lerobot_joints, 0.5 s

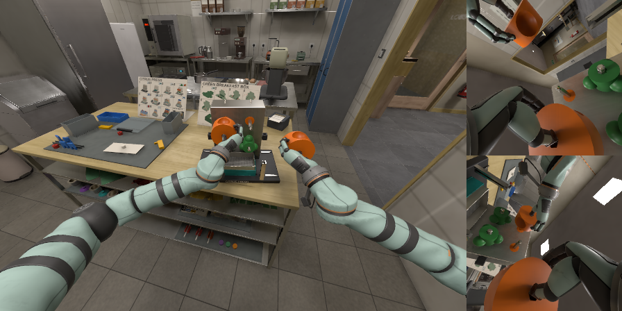R joints 39 56 -37 126 -16 -47 34, 565 -165 257, 98 -18 -11, 21 85 49, 33, tips 13 13 104, 18 58 105, 3 58 105. L joints 63 34 -55 94 -29 -48 44, 664 25 251, 99 17 -3, -16 87 -47, 33, tips 9 -12 104, 13 -57 105, 2 -57 105. Torso joints 232. Base. Camera 158 2 548, 78 3 -63, 3 -100 -1
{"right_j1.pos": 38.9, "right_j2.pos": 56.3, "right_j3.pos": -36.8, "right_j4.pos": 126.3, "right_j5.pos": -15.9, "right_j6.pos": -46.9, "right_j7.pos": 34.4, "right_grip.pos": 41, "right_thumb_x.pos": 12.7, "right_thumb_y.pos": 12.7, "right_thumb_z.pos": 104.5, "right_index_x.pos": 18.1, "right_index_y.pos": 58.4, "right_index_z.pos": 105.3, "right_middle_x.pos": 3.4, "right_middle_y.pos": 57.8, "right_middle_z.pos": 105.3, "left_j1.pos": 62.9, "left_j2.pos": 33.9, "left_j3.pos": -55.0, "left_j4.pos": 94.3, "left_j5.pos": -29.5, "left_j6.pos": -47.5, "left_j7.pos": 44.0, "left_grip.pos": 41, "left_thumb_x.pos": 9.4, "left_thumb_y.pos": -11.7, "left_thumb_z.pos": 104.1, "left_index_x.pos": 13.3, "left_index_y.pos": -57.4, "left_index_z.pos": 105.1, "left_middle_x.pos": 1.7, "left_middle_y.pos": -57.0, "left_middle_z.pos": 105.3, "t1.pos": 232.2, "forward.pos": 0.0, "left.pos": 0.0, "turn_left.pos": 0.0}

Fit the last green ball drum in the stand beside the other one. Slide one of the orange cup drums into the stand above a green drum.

{"right_j1.pos": 38.9, "right_j2.pos": 56.4, "right_j3.pos": -36.9, "right_j4.pos": 126.4, "right_j5.pos": -15.9, "right_j6.pos": -46.9, "right_j7.pos": 34.3, "right_grip.pos": 22, "right_thumb_x.pos": 13.8, "right_thumb_y.pos": 45.9, "right_thumb_z.pos": 94.4, "right_index_x.pos": 16.5, "right_index_y.pos": 35.7, "right_index_z.pos": 97.0, "right_middle_x.pos": 4.3, "right_middle_y.pos": 45.5, "right_middle_z.pos": 99.7, "left_j1.pos": 65.0, "left_j2.pos": 32.1, "left_j3.pos": -54.4, "left_j4.pos": 87.0, "left_j5.pos": -33.3, "left_j6.pos": -42.6, "left_j7.pos": 46.2, "left_grip.pos": 22, "left_thumb_x.pos": 10.4, "left_thumb_y.pos": -46.6, "left_thumb_z.pos": 93.3, "left_index_x.pos": 16.6, "left_index_y.pos": -33.0, "left_index_z.pos": 95.7, "left_middle_x.pos": 3.2, "left_middle_y.pos": -46.0, "left_middle_z.pos": 101.2, "t1.pos": 232.4, "forward.pos": 0.0, "left.pos": -0.1, "turn_left.pos": 0.0}
